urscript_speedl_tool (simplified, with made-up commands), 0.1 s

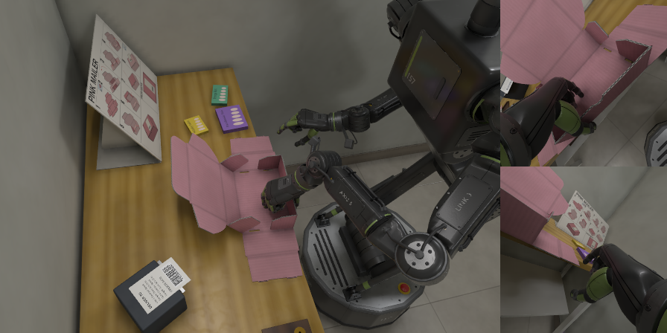R 160 904 879, -60 80 6, -79 -60 10, 42, tips 15 8 125, 15 85 126, 6 44 74, -10 40 66, -22 39 60. L 117 899 611, 10 99 -2, 99 -11 -9, 40, tips 15 -10 125, 15 -86 125, 6 -44 72, -10 -40 64, -21 -39 58. Base. Camera 1680, 3 77 64, 100 -4 0

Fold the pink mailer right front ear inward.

right: speedl(in_tool([0.000, 0.000, 0.000, 0.00, 0.00, 0.00]), a=5)
right: rq_move(146)
right: set_thumb([0.000, 0.000, 0.000])
right: set_index([0.000, 0.000, 0.000])
right: set_middle([0.000, 0.000, 0.000])
right: set_ring([0.000, 0.000, 0.000])
right: set_little([0.000, 0.000, 0.000])
left: speedl(in_tool([0.000, 0.000, 0.000, 0.00, 0.00, 0.00]), a=5)
left: rq_move(156)
left: set_thumb([0.000, 0.000, 0.000])
left: set_index([0.000, 0.000, 0.000])
left: set_middle([0.000, 0.000, 0.000])
left: set_ring([0.000, 0.000, 0.000])
left: set_little([0.000, 0.000, 0.000])
set_base([0.000, 0.000, 0.00])
